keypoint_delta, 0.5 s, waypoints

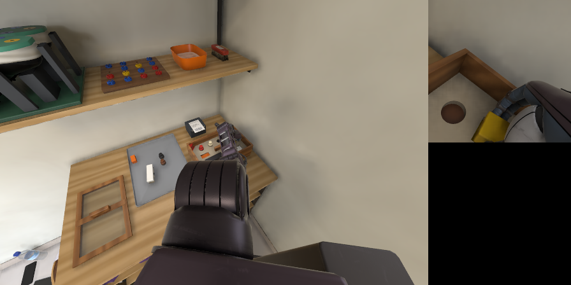R 118 675 611, -5 99 11, 85 -1 52, 29, tips 11 18 104, 20 60 105, 5 60 105, -9 36 47, -18 35 43. Base. Head -83 49. Camera 754, 0 75 66, 100 0 0

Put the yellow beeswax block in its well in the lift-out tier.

R507507488499496530474497515t502514497i499494499m500493498r500500500l500500500 B500500500
